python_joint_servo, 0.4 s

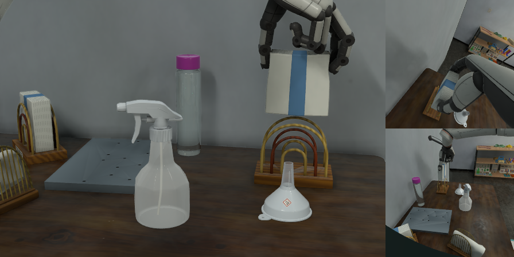R joints -3 37 61 -54 70 67, 847 -47 244, 23 10 -97, 40 -92 0, 105, tips 21 3 177, 34 128 178, 9 130 178, -14 58 91, -30 56 83. Torso joints 419. Camera -115 -462 400, 79 55 -27, 57 -82 -1
arm.servo_j([-0.061, 0.640, 1.067, -0.948, 1.230, 1.173])
arm.gripper.move(0.105)
arm.move_thumb(0.021, 0.003, 0.177)
arm.move_index(0.034, 0.128, 0.178)
arm.move_middle(0.009, 0.130, 0.178)
arm.move_ring(-0.014, 0.058, 0.091)
arm.move_little(-0.030, 0.056, 0.083)
torso.move(0.419)

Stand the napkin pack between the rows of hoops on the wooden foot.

arm.servo_j([-0.059, 0.648, 1.075, -0.941, 1.214, 1.154])
arm.gripper.move(0.102)
arm.move_thumb(0.021, 0.005, 0.177)
arm.move_index(0.033, 0.127, 0.178)
arm.move_middle(0.009, 0.129, 0.178)
